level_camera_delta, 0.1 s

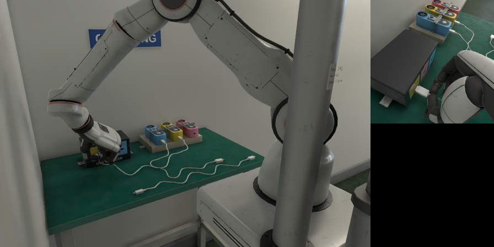R -315 417 841, -34 91 23, 81 16 57, 0, tips 23 58 154, 26 77 156, 9 63 96, -14 59 86, -30 57 78. Base. Camera 460, 0 31 95, 100 1 0

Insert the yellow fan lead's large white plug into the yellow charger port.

R496500507500500500501t501503499i501496498m500500500r500500500l501500500 B500500500
